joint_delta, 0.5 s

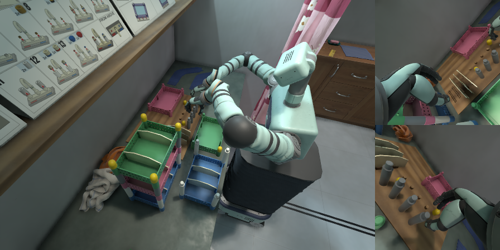R joints 72 70 -62 118 76 -78 83, 530 -196 137, 1 0 -100, 98 17 0, 38, tips 13 14 105, 20 64 105, 5 64 105. L joints 139 63 -106 122 105 -73 105, 471 91 300, 0 0 -100, -100 8 0, 38, tips 13 -14 104, 20 -64 106, 5 -65 106. Torso joints 205. Base. Camera 325 708 935, 18 -62 -76, -95 -31 3

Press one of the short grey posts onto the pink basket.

R494495498497490504500501t500500500i500501500m500501500 Lt500500500i500500500m500500500 B500500500
